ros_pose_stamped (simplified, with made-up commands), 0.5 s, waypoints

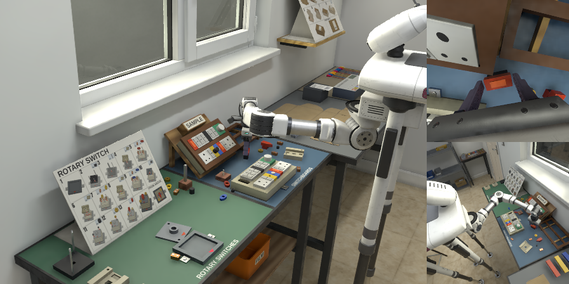R 752 -132 41, 0 0 -100, 34 -94 0, 63. Base. Camera -41 1643 971, 44 -80 -42, -87 -49 3
pose: {position: {x: 0.7518, y: -0.1319, z: 0.0410}, orientation: {x: -0.985, y: -0.175, z: -0.002, w: 0.001}}
gripper: {position: 0.0626}
base: {forward: 0.0000, left: 0.0000, turn_left: 0.000}

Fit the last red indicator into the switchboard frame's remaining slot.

pose: {position: {x: 0.7517, y: -0.1319, z: 0.0410}, orientation: {x: -0.985, y: -0.175, z: -0.002, w: 0.001}}
gripper: {position: 0.0253}
base: {forward: -0.0001, left: -0.0003, turn_left: 0.000}
